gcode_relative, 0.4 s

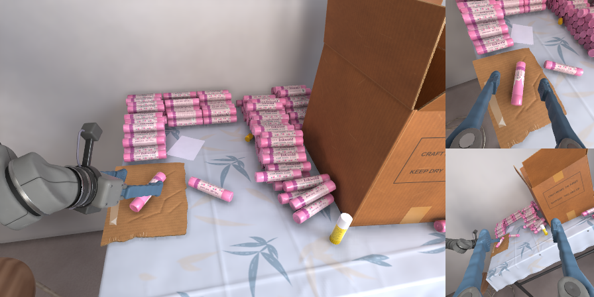R 487 -274 293, 57 82 -7, 75 -55 -36, 124. L 448 321 69, 68 34 -65, 45 -89 0, 81. Camera 311 -99 491, 53 57 -62, 75 -66 3

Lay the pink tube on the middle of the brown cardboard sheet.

T2 G91 G1 X-40.2 Y-8.5 Z58.0 A-0.2 B0.2 C-0.2 S123.6
